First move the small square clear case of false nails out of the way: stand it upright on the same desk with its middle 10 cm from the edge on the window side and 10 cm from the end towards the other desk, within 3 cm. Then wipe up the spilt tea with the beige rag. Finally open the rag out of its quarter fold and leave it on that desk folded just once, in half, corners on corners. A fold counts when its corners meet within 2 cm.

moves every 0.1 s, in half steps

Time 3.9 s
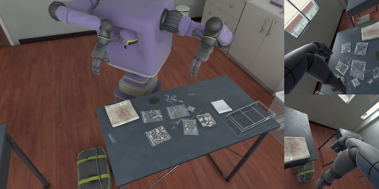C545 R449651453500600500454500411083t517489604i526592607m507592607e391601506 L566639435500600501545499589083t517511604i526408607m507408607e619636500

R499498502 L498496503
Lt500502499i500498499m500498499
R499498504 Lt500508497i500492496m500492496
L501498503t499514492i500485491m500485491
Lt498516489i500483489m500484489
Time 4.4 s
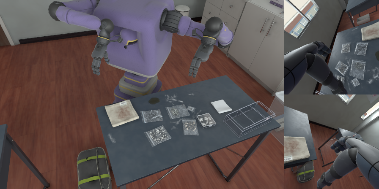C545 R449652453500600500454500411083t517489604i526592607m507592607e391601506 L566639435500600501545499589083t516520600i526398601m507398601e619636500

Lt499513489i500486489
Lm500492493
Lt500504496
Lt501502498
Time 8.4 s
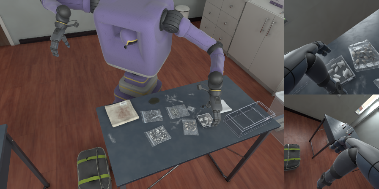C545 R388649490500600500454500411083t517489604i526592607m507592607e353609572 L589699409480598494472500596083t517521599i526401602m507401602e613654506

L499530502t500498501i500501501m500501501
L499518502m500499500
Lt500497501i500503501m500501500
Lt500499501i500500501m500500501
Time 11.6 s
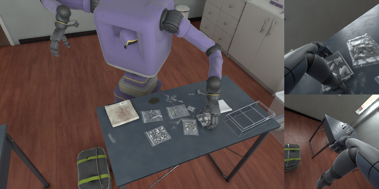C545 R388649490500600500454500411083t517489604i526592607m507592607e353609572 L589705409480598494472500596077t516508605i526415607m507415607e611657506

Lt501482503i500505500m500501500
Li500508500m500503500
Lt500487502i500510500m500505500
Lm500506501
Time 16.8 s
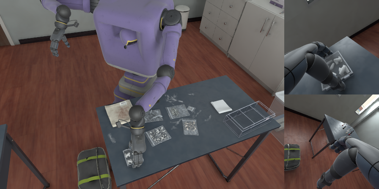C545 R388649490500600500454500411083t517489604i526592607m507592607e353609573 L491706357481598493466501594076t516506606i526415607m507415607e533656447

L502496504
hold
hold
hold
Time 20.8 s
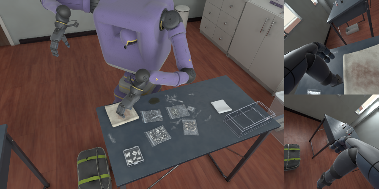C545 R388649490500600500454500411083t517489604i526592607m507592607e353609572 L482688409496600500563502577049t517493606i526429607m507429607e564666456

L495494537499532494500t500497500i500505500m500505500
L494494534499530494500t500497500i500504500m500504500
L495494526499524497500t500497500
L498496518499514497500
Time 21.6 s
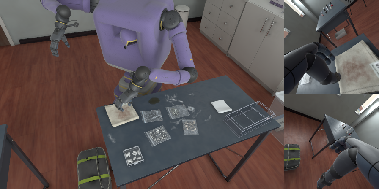C545 R388649490500600500454500411083t517489604i526592607m507592607e353609572 L480687416500600500579500562035t517486605i526435606m507435606e566665456

Li500498500m500498500
L502498501
hold
L501498498
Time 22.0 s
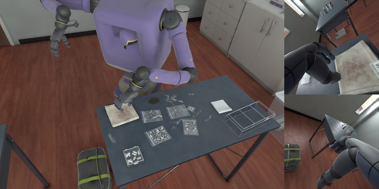C545 R388649490500600500454500411083t517489604i526592607m507592607e353609572 L480687416500600500579500562036t517486606i526434606m507434606e566665456

hold
hold
L501498503
hold
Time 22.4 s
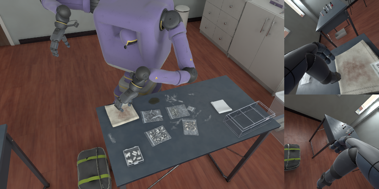C545 R388649490500600500454500411083t517489604i526592607m507592607e353609572 L480687416500600500579500562036t517486606i526434606m507434606e566665456

Le505486492
Le515466481
Le519454474
Le519452474
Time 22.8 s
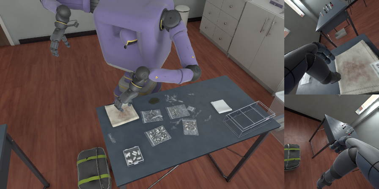C545 R388649490500600500454500411083t517489604i526592607m507592607e353609573 L480687416500600500579500562036t517486606i526434606m507434606e569659452

Le515454477
Le511454479
Le509454479
Le508454481
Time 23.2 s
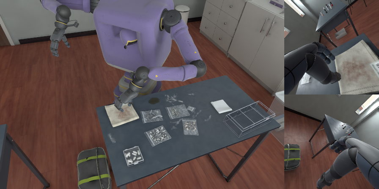C545 R388649490500600500454500411083t517489604i526592607m507592607e353609572 L480687416500600500579500562036t517486606i526434606m507434606e572648448

Le504456483
Le503456485
L501498503e500458486
Le497458486
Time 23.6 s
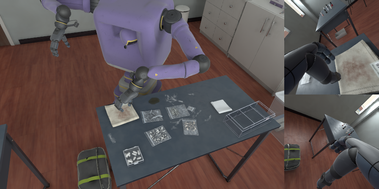C545 R388649490500600500454500411083t517489604i526592607m507592607e353609573 L480687416500600499579500562036t517486606i526434606m507434606e573639444

Le497458486
L502498501e494460487
Le493460488
Le492458490
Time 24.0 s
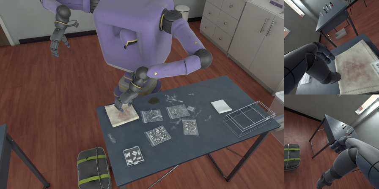C545 R388649490500600500454500411083t517489604i526592607m507592607e353609572 L480687416500600499579501562036t517486606i526434606m507434606e573630442

L501496503502500501500e489458491
Le489456491
Le487458491
Le484462492
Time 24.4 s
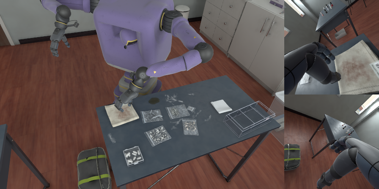C545 R388649490500600500454500411083t517489604i526592607m507592607e353609572 L480687416499600500579500562036t517486606i526434606m507434606e571620440

L501498503
hold
hold
hold
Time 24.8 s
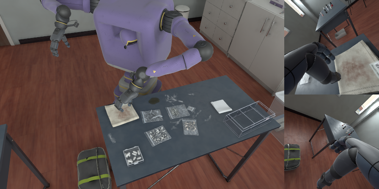C545 R388649490500600500454500411083t517489604i526592607m507592607e353609572 L480687416499600500579500562036t517486606i526434606m507434606e570618440

L502500501i500501500m500501500
L500504500t500496499i500505500m500505500
L497512501
L496516499i500501500m500500501e486504496
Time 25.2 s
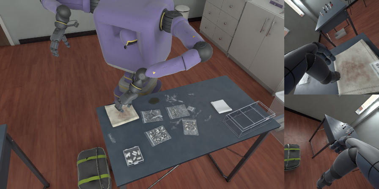C545 R388649490500600500454500411083t517489604i526592607m507592607e353609573 L480690415500600500579500562029t517483605i526438606m507438606e570619440

L496520499t500493500i500502500m500501500
L494520501t500492500i500505500m500505500
L496522502t500497501i500505500m500505500
L496520499t500493500i500510500m500510500
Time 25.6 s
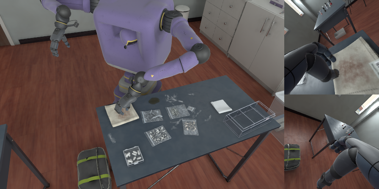C545 R388649490500600500454500411083t517489604i526592607m507592607e353609573 L479694415500600500579500562020t517477605i526441606m507441606e567621439

L496522499t500499500i500501500m500501500
L496522499t500494498i500504498m500502499
L497526501t500497500i500505500m500505500
L499528502i500504500m500504500
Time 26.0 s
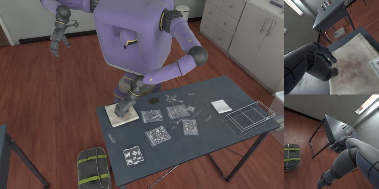C545 R388649490500600500454500411083t517489604i526592607m507592607e353609573 L478701415500600500579500562010t517472605i526447606m507447606e565624439

L502524501i500503501m500503501
L501516503t500497500i500504500m500504500
L501508503t500496500i500504500m500504500
Li500505500m500505500
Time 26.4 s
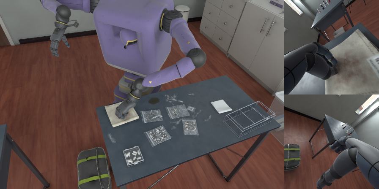C545 R388649490500600500454500411083t517489604i526592607m507592607e353609573 L478704415499600500579500562003t517469605i526451606m507451606e564627439

Lt500496500i500505500m500505500
Lt500496500i500505500m500505500
Lt500496500i500505500m500505500
L502502501t500496500i500505500m500505500
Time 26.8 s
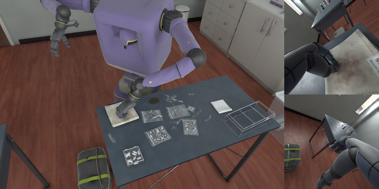C545 R388649490500600500454500411083t517489604i526592607m507592607e353609573 L478704415499600500579500562000t517466606i526456607m507456607e564627439

L502506501t500495500
L502510501t500494500
L503498502t500493499
Lt500494498i500504499m500503499
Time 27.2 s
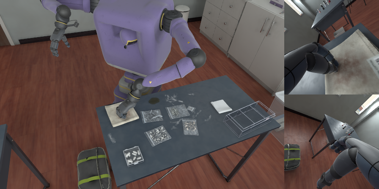C545 R388649490500600500454500411083t517489604i526592607m507592607e353609573 L478704415499600500579500562000t517466607i526457608m507457608e564627439

Lt500489497i500507497m500505498
Lt501485495i500510495m500507497
hold
hold
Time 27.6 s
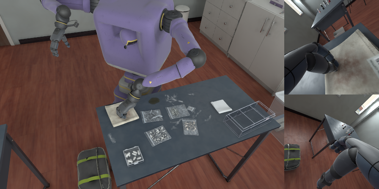C545 R388649490500600500454500411083t517489604i526592607m507592607e353609572 L478704415499600500579500562000t517464607i526458607m507458607e564627439

L501500506t501484494i500510494
L497500515
L493500529500502500500
L489502546498504499500m500506497
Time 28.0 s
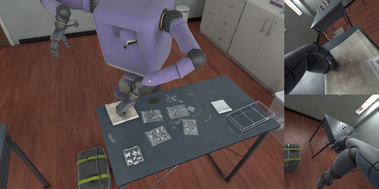C545 R388649490500600500454500411083t517489604i526592607m507592607e353609572 L477704419500600500579500561000t517464606i526458607m507458607e564628439

L489502557499506497500
L493502562
L509502559500504500500
L535502549
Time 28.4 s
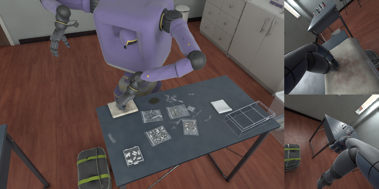C545 R388649490500600500454500411083t517489604i526592607m507592607e353609572 L477704430500600499581500558000t517464606i526459607m507459607e565630439

L556502542
L572502535
L579502533
L579502533
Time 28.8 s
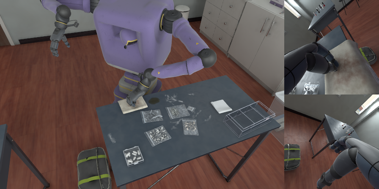C545 R388649490500600500454500411083t517489604i526592607m507592607e353609573 L492704437500600499581500559000t517464606i526459607m507459607e579630445

L579502533
L578502530
L575502528
L570502524
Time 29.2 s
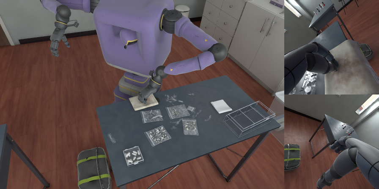C545 R388649490500600500454500411083t517489604i526592607m507592607e353609572 L508704443500600499581500558000t517464606i526459607m507459607e594628454

L570502522
L568502520
L566502519
L567502518
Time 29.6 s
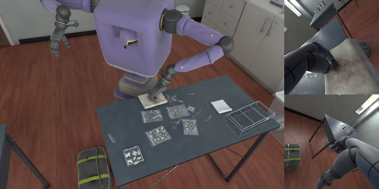C545 R388649490500600500454500411083t517489604i526592607m507592607e353609572 L520704446500600499581500558000t517464606i526458607m507458607e606625465

L563502520
L556502524
L539502528
L510502528
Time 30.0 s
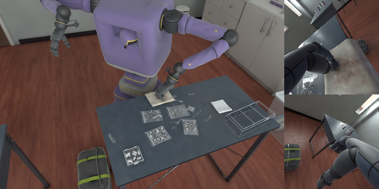C545 R388649490500600500454500411083t517489604i526592607m507592607e353609572 L531704450500600499581500558000t517464606i526458607m507458607e613621476

L481502521
L458502506
L444502490
L438500481
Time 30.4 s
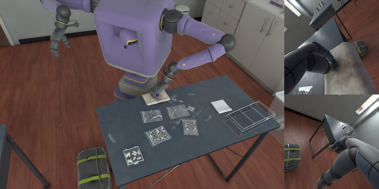C545 R388649490500600500454500411083t517489604i526592607m507592607e353609572 L522704451500600500581500558000t517464607i526459607m507459607e609624469

L438500478
L439500477
L443500477
L454500475
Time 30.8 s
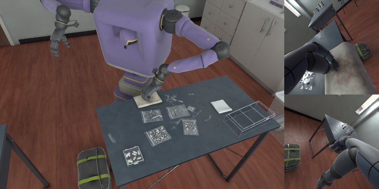C545 R388649490500600500454500411083t517489604i526592607m507592607e353609572 L510704447501600500581500558000t517464607i526459607m507459607e599628458

L475500479
L509500487500500500500
L535500497
L555500507
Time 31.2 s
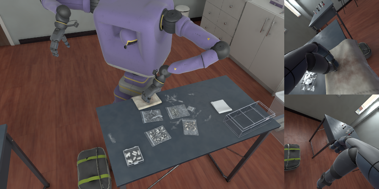C545 R388649490500600500454500411083t517489604i526592607m507592607e353609572 L512704444500600500581500558000t517464606i526459607m507459607e599628458

L566502517
L566502519i500510495
L566502519
L562502522
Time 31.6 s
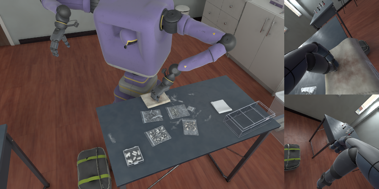C545 R388649490500600500454500411083t517489604i526592607m507592607e353609572 L526704448500600500581500558000t517464606i526458607m507458607e609623469

L551502524
L529502529
L504502527
L476502515
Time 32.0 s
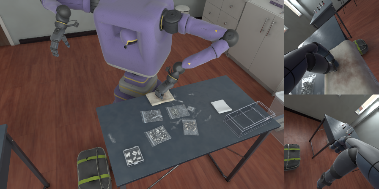C545 R388649490500600500454500411083t517489604i526592607m507592607e353609572 L530704452501600500581500558000t517464606i526459607m507459607e613621476

L453502503
L443502489
L438500481
L436500477
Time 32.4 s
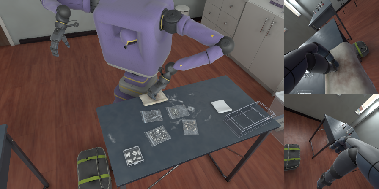C545 R388649490500600500454500411083t517489604i526592607m507592607e353609572 L518704450501600500581499558000t517464607i526459607m507459607e606626466

L439500477
L444500476
L459500475
L487500480
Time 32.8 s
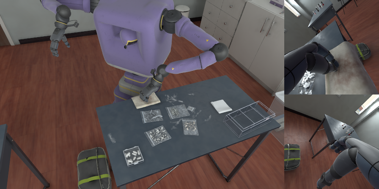C545 R388649490500600500454500411083t517489604i526592607m507592607e353609572 L508704446501600500581499558000t517464607i526459607m507459607e597630457

L517500489
L542500501
L560500511
L566502517
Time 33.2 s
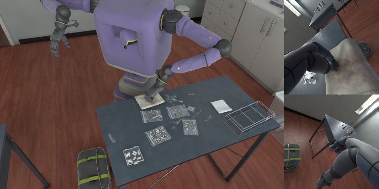C545 R388649490500600500454500411083t517489604i526592607m507592607e353609572 L515704445500600500581500558000t517464607i526459607m507459607e602627462

L566502519
L566502519
L561502521
L546502528
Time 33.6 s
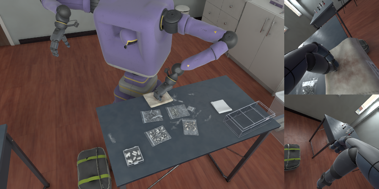C545 R388649490500600500454500411083t517489604i526592607m507592607e353609572 L529704449500600500581500558000t517464607i526459607m507459607e611622473

L529502529
L515502517
hold
hold
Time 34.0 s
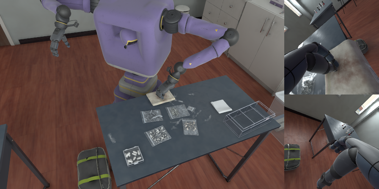C545 R388649490500600500454500411083t517489604i526592607m507592607e353609572 L532704452500600500581500558000t517464606i526459607m507459607e614620477

hold
hold
hold
hold
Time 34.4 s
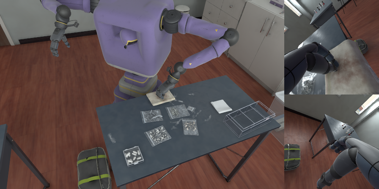C545 R388649490500600500454500411083t517489604i526592607m507592607e353609572 L532704452500600500581500558000t517464606i526459607m507459607e614620477

L497502505
L482502510
L463502509
L447502497
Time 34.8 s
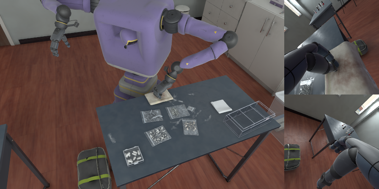C545 R388649490500600500454500411083t517489604i526592607m507592607e353609572 L527704453501600500581500558000t517464607i526459607m507459607e612622474

L441502485
L438500478
L437500476
L437500476
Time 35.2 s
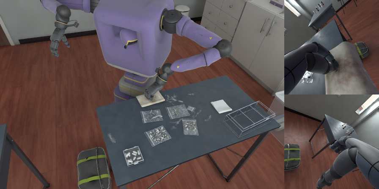C545 R388649490500600500454500411083t517489604i526592607m507592607e353609572 L515704449501600500581499558000t517464607i526459607m507459607e603628462

L434500476
L432500472
L429500470
L424500467
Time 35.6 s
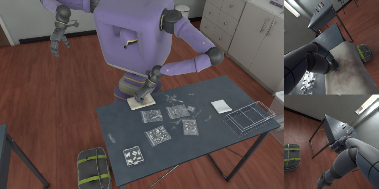C545 R388649490500600500454500411083t517489604i526592607m507592607e353609572 L499704442501600500581499558000t517464607i526459607m507459607e590633452

L420500465
L420500465
L420500465
L420500465
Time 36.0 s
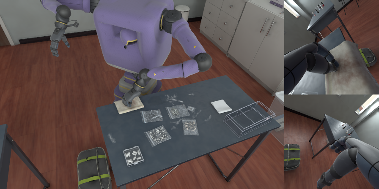C545 R388649490500600500454500411083t517489604i526592607m507592607e353609572 L482704435501600500581499558000t517464607i526459607m507459607e575636444

L423500464
L431500462
L446500458
L470500451
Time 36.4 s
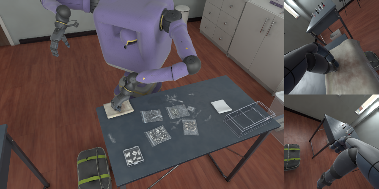C545 R388649490500600500454500411083t517489604i526592607m507592607e353609572 L469704428501600500581499558000t517464607i526459607m507459607e561637440

L489500447
L504500446
L508500451
L510500463
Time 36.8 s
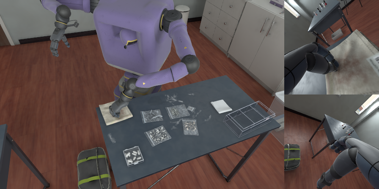C545 R388649490500600500454500411083t517489604i526592607m507592607e353609573 L468704417500600500581499558000t517464607i526459607m507459607e559636439

L507500478
L505500489
hold
hold
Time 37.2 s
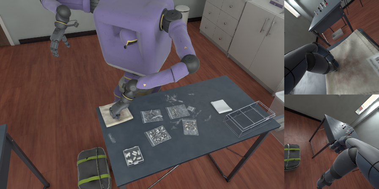C545 R388649490500600500454500411083t517489604i526592607m507592607e353609573 L469704414500600500581500558000t517464607i526459607m507459607e559636439

L504500498
L504500493
L508496488
L508488488i500509495
